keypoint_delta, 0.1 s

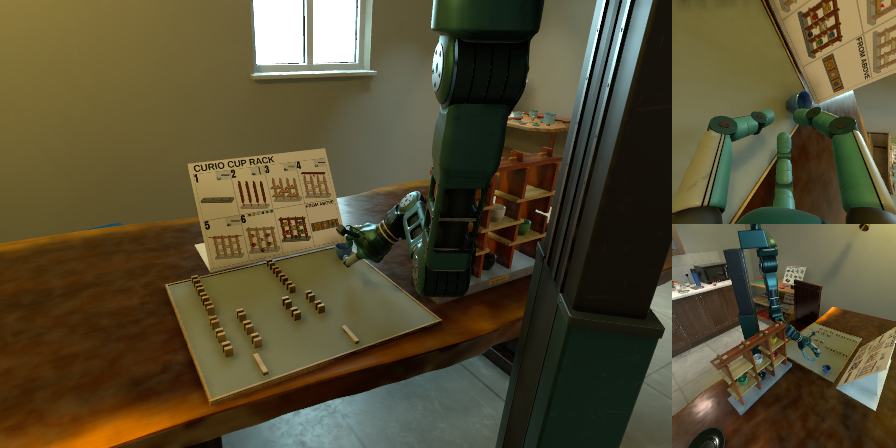R 52 537 1066, -40 60 69, 60 -40 69, 26, tips 0 -22 153, 18 11 152, -18 11 153. Base. Camera 605, 1 39 92, 100 -2 0

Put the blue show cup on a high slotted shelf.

R495492538508507499503511493i499500501m501500500 B500500500
